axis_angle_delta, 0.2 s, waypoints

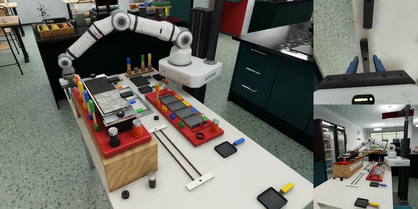R 694 -298 64, 0 0 -100, -97 23 0, 44. Base. Camera 1110 808 719, -59 -58 -56, -70 72 0

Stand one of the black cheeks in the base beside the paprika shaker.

position: 0.0 0.1 -1.9; rotation: 0.02 -0.97 0.24 0.2
base: 0.0 0.0 0.0
